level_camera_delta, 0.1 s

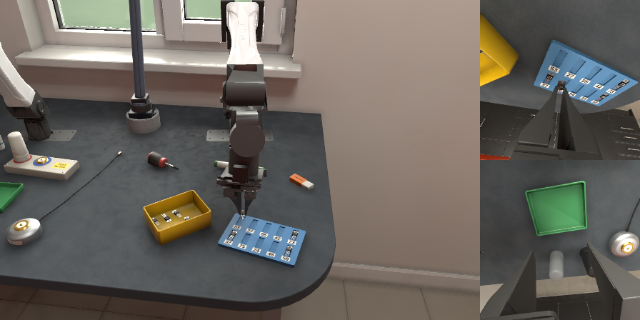R -590 454 673, 2 100 3, 100 -2 -4, 75. L 9 517 608, -4 94 -33, 99 0 -13, 9. Camera 1394, 0 55 84, 100 0 0

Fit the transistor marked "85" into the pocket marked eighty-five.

R500500500 L536507497498519500496
